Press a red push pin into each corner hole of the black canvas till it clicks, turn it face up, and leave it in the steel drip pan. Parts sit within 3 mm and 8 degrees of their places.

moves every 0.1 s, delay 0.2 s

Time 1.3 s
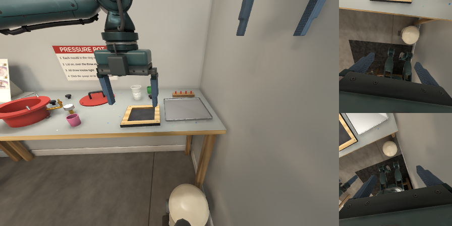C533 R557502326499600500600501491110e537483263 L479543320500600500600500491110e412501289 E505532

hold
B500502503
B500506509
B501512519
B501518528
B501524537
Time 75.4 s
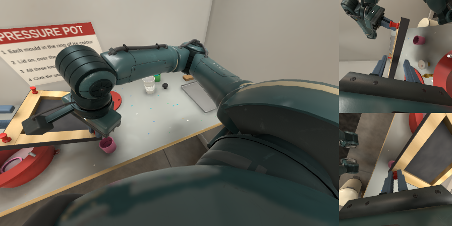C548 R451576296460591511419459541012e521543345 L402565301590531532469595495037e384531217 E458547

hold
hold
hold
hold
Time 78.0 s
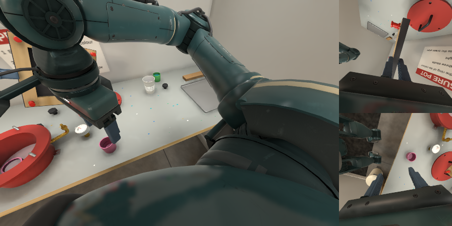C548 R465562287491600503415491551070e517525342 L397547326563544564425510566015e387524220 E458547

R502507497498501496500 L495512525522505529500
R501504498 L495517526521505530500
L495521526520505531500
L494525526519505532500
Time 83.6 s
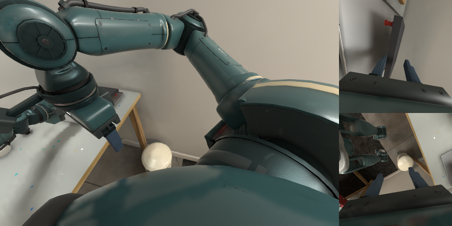C548 R466567285500600500416500554070e515526341 L391600356520538590508407537056e395563235 E458547

L500507499
L500510498
L500513498
L500515498
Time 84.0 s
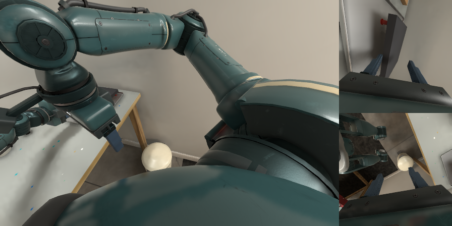C548 R466567285500600500416500554070e515526341 L391602356520538590508407537070e396565234 E458547

L500515498
L499509498
hold
L500500500
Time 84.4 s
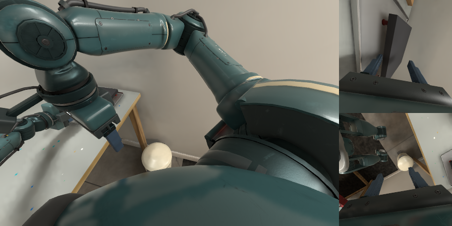C548 R466567285500600500416500554070e515526341 L391608355520538590508407537070e398569234 E458547

hold
hold
hold
L500501500
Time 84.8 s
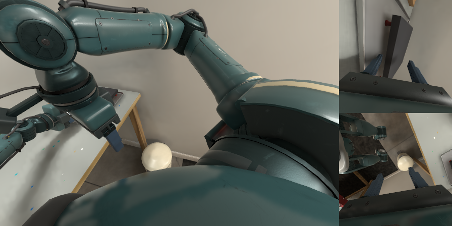C548 R466567285500600500416500554070e515526341 L391609354520538590508407537070e398569234 E458547

L500502500
L500503500
L500503500
hold
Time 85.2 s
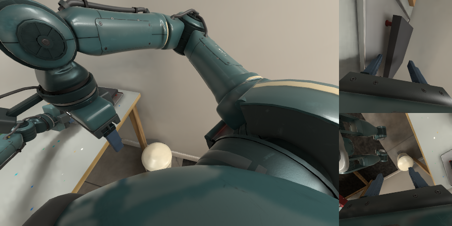C548 R466567285500600500416500554070e515526341 L391609354520538590508407537070e398570234 E458547

L500500500
hold
hold
hold
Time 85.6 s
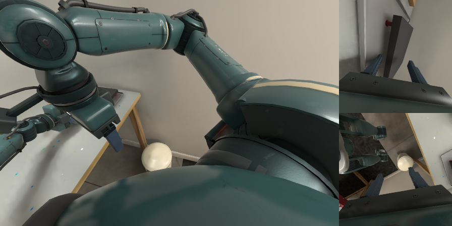C548 R466567285500600500416500554070e515526341 L391609354520538590508407537070e398570234 E458547

hold
hold
L499498495
L498496489
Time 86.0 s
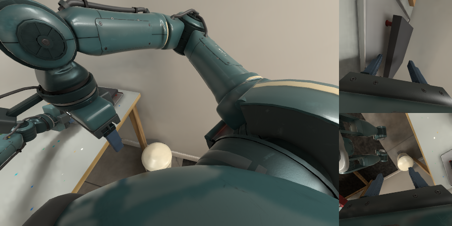C548 R466567285500600500416500554070e515526341 L391609354520538590508407537070e398569234 E458547

L496494486
L496495486
L497495487
L497493486
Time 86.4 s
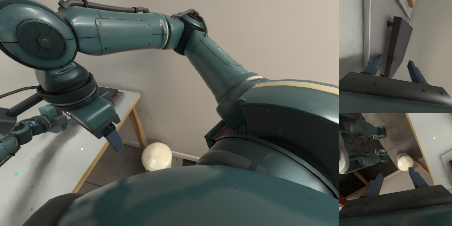C548 R466567285500600500416500554070e515526341 L390608350520538590508407537070e394568228 E458547

L497484484
L496475482
L495467481
L495463480500500500500
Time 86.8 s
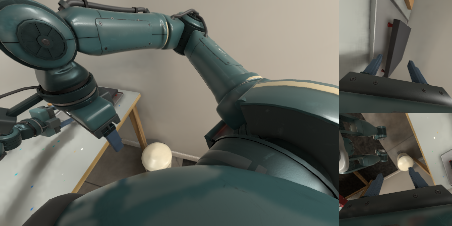C548 R466567285500600500416500554070e515526341 L389602343520538590508407537070e388563220 E458547

L496461480
L496464481
L498478488
hold
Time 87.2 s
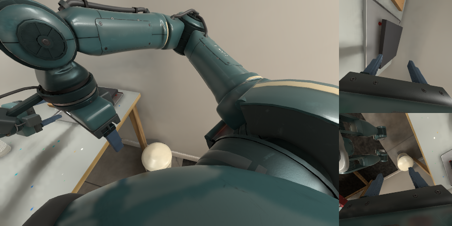C548 R466567285500600500416500554070e515526341 L387588336520537591508407537070e383553213 E458547

L500500500500500500500
L500500501
hold
hold
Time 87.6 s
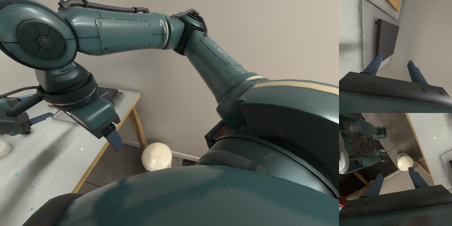C548 R466567285500600500416500554070e515526341 L386583333520537591508407537070e382549209 E458547

hold
hold
hold
hold
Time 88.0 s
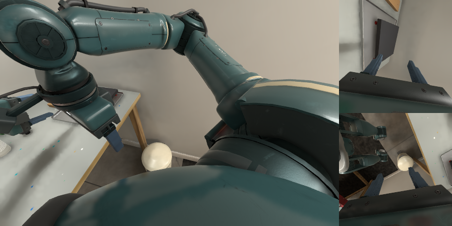C548 R466567285500600500416500554070e515526341 L386583333520537591508407536070e382549209 E458547

hold
hold
hold
hold
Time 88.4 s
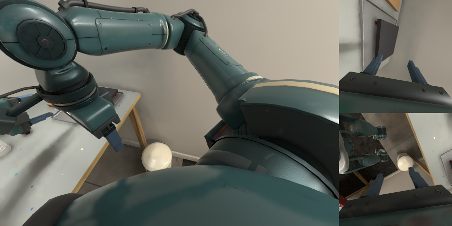C548 R466567285500600500416500554070e515526341 L386583333520537591508407536070e382549209 E458547

hold
hold
hold
hold
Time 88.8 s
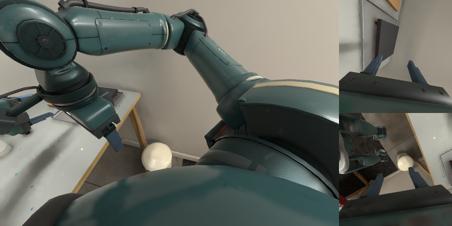C548 R466567285500600500416500554070e515526341 L386583333520537591508407536070e382549209 E458547

hold
hold
hold
hold
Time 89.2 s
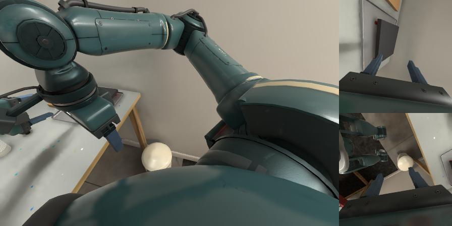C548 R466567285500600500416500554070e515526341 L386583333520537591508407536070e382549209 E458547

done
